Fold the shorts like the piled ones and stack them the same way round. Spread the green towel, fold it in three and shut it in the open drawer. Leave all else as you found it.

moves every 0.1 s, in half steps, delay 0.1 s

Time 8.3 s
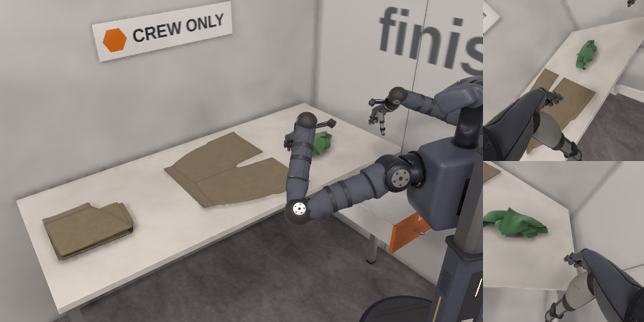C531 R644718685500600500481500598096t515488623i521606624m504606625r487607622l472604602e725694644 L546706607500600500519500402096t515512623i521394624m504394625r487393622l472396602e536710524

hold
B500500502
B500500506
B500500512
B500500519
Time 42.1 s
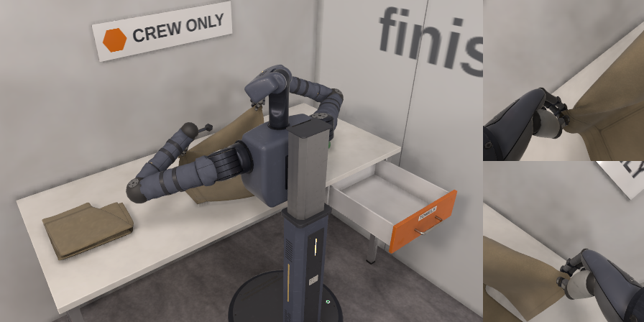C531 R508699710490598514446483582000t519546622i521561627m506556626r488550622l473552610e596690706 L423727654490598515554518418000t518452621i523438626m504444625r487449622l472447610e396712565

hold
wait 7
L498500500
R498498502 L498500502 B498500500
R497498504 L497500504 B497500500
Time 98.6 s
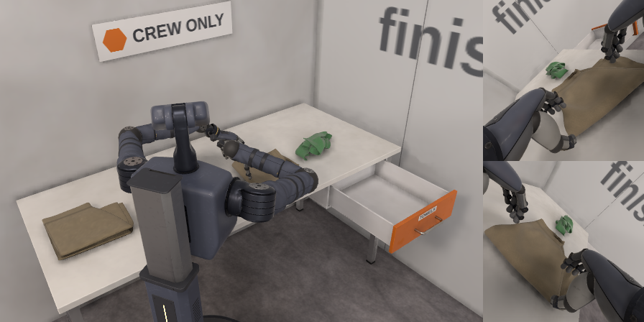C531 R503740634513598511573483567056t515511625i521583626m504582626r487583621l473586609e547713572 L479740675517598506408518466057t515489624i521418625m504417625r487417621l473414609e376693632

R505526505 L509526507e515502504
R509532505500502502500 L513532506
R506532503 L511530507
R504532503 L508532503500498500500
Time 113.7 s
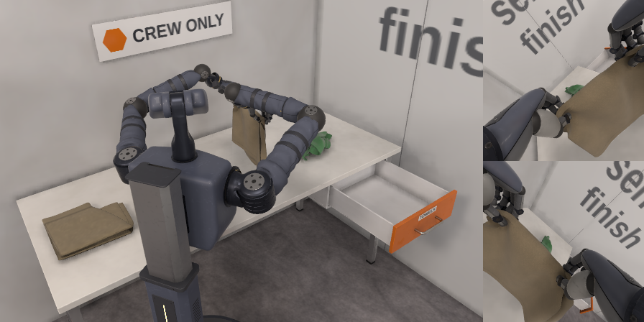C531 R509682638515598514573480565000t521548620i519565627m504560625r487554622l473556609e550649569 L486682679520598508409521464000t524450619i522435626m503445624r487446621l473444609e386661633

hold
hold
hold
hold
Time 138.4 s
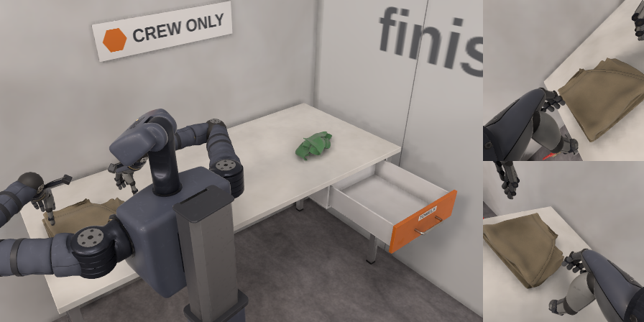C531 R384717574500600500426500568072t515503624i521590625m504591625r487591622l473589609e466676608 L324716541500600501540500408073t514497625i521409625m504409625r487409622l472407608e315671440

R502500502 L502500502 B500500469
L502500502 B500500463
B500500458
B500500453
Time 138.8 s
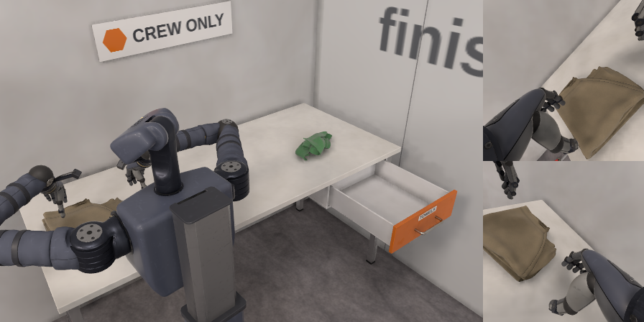C531 R393717580500600500433500574072t515503624i521590625m504591625r487591622l473589609e478676606 L331716553500600501531500405073t514497625i521409625m504409625r487409622l472407608e313671452

L502500502 B500500448
R502500500 B500500442
B500500438
B500500434
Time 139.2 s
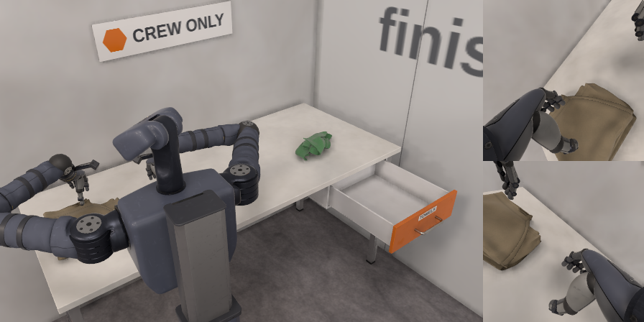C531 R410717588500600500445500584072t515503624i521590625m504591625r487591622l473589609e499676599 L345717571500600500516500401073t514497625i521409625m504409625r487409622l472407608e311671475

R502500500 B500500431
B500500427
B500500424
L502498500 B500500421
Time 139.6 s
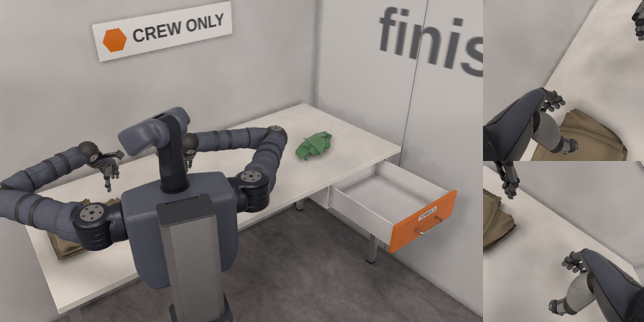C531 R435717593500600500464500593072t515503624i521590625m504591625r487591622l473589609e524676586 L368717591500600500495500400073t514497625i521409625m504409625r487409622l472407608e314671504

B500500419
B500500418
L500500500 B500500417
B500500416
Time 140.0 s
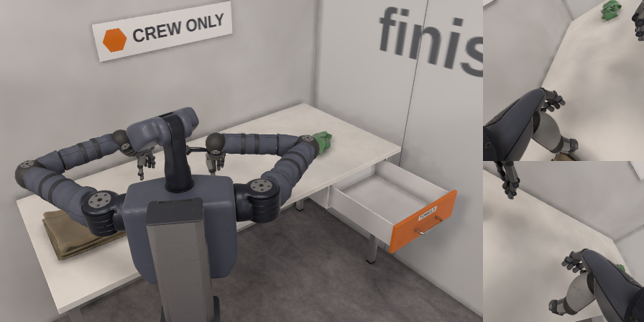C531 R465717594499600500488500599072t515503624i521590625m504591625r487591622l473589609e549676565 L399716607500600500470500404073t514497625i521409625m504409625r487409622l472407608e325671536

B500500415
B500500415
B500500416
B500500418
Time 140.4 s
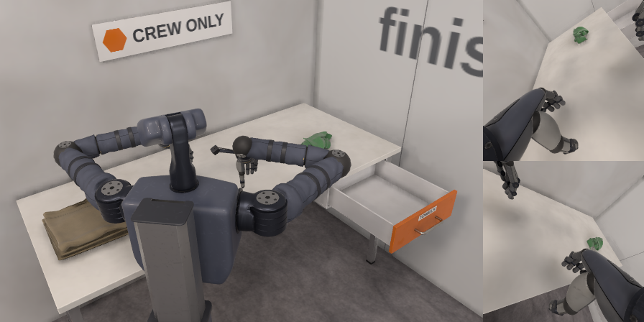C531 R495717586499600500514500599072t515503624i521590625m504591625r487591622l473589609e569676537 L434717616500600500447500415073t514497625i521409625m504409625r487409622l472407608e345671566

R500500500 B500500420
B500500422
B500500424
B500500427
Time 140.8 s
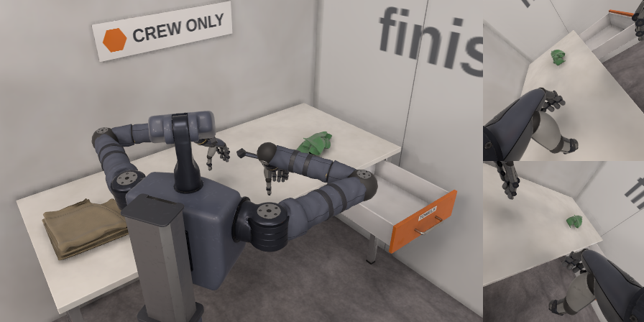C531 R520717572499600500538500593072t515503624i521590625m504591625r487591622l473589609e580676506 L469717616500600500428500431073t514497625i521409625m504409625r487409622l472407608e371671589

B500500430
B500500434
B500500439
B500500444
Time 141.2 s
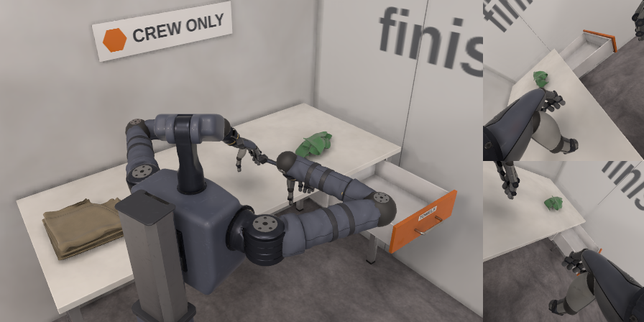C531 R540717554499600500557500582072t515503624i521590625m504591625r487591622l473589609e584677477 L499717608500600500415500448073t514497625i521409625m504409625r487409622l472407608e397671604

B500500448
L498500500 B500500453
B500500459
B500500465
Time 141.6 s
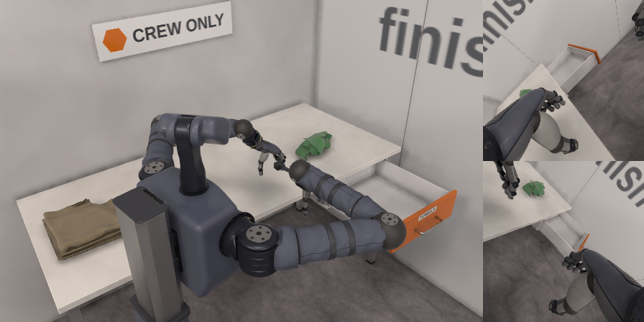C531 R551717539499600500569500572072t515503624i521590625m504591625r487591622l473589609e583677455 L520717599500600500407500462073t514497625i521409625m504409625r487409622l472407608e419671610

R498500502 B500500470
L498500500 B500500476
B500500483
R498498502 L496498502 B500500489
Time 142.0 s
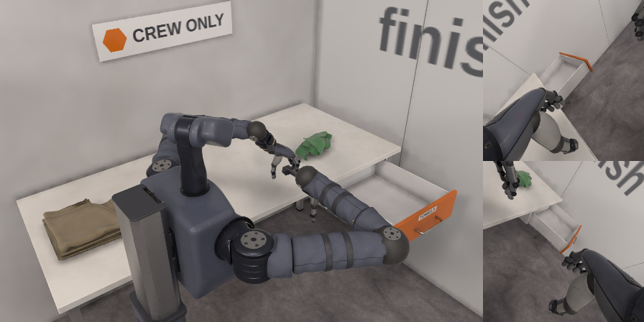C531 R557717529500600501576500565072t515503624i521590625m504591625r487591622l473589609e580677443 L531717591500600500404500471073t514497625i521409625m504409625r487409622l472407608e431671613

hold
R498500500 B503500499
L500500500 B511500500
B521500500
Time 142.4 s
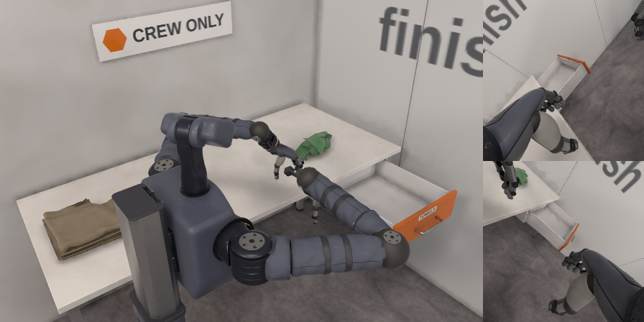C531 R558717527500600501577500564072t515503624i521590625m504591625r487591622l473589609e580676441 L533716590500600500404500473073t514497625i521409625m504409625r487409622l472407608e434671613

B530500500
B538500500
B545500501
B552500501
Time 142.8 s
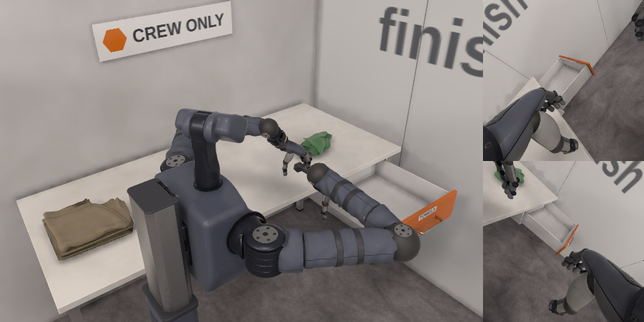C531 R568717534500600501577500564072t515503624i521590625m504591625r487591622l473589609e590677448 L544716597501600500404501473073t514497625i521409625m504409625r487409622l472407608e444671621

B557500500
B562500500
B566500500
B568500499
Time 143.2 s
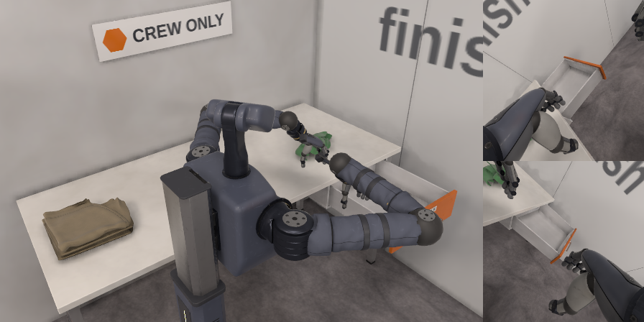C531 R588717548500600500577500564072t515503624i521590625m504591625r487591622l473589609e610677462 L564716611501600500404501473073t514497625i521409625m504409625r487409622l472407608e464671635

B569500499
B569500500
B567500500
B563500500
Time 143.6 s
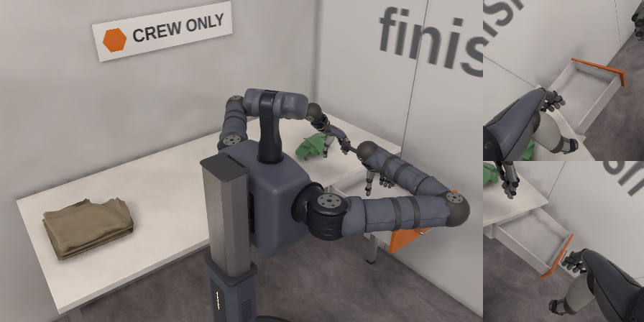C531 R613717566500600500577500564072t515503624i521590625m504591625r487591622l473589609e635677480 L589716629500600500404500473073t514497625i521409625m504409625r487409622l472407608e489671652

B559500500
B555500500
B548500500
B541500500
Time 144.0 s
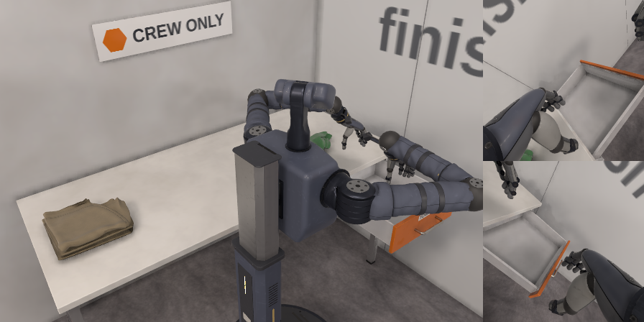C531 R635717581500600500577500564072t515503624i521590625m504591625r487591622l473589609e656677495 L610716644500600500404500473073t514497625i521409625m504409625r487409622l472407608e511671667

B533500500
B524500500
B514500500
B506500500
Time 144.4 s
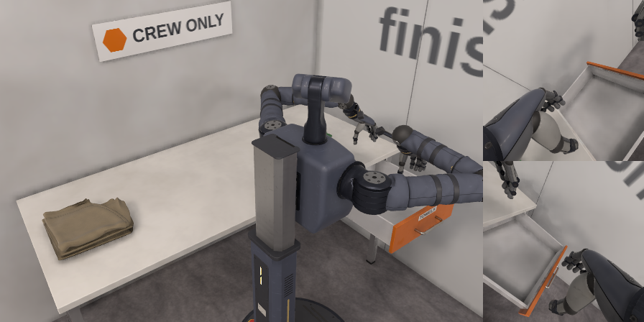C531 R647717590499600500577500564072t515503624i521591625m504591625r487591622l473589609e668677504 L623717653500600500404500473073t514497625i521409625m504409625r487409622l472407608e523671676

B503500505
B504500513
B508500524
L500502504 B511500534
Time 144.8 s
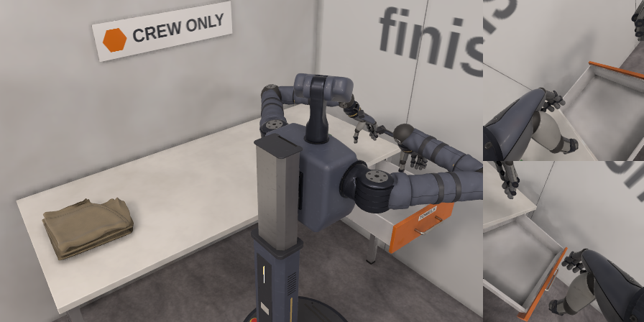C531 R648717593500600501576500565072t515503624i521590625m504591625r487591622l473589609e671677507 L622716655500600500404501472073t515497625i521409625m504409625r487409622l472407608e523671677

R501500506 B515500544
L498500502 B518501552
L496500502 B520501559
B522501564
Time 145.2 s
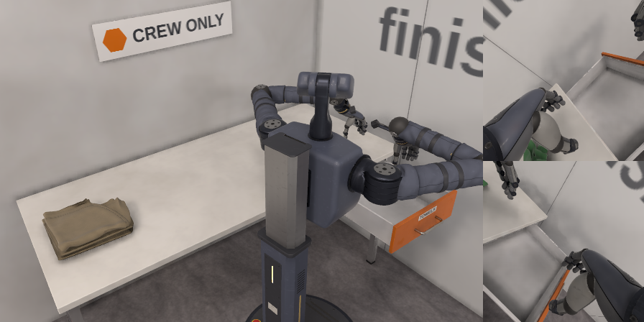C531 R645717610500600500567500574072t515503624i521590625m504591625r487591622l473589609e679676528 L612716669500600500408500460073t515497625i521409625m504409625r487409622l472407608e510671678

B524501570
B525502575
R498500502 B526502579
B527502579
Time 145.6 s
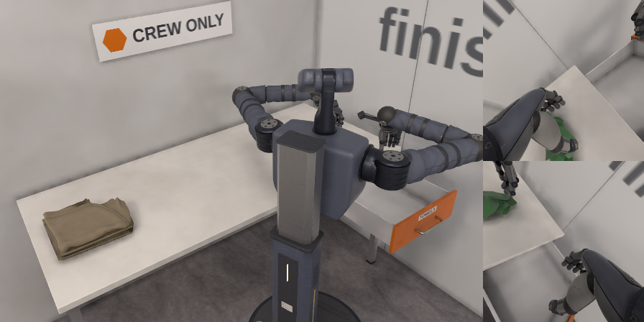C531 R636717637499600500550500586072t515503624i521590625m504591625r487591622l473589609e686676564 L590716688500600500419500441073t515497625i521409625m504409625r487409622l472407608e489671675

B528502579
B527502579
B526502577
B525502573
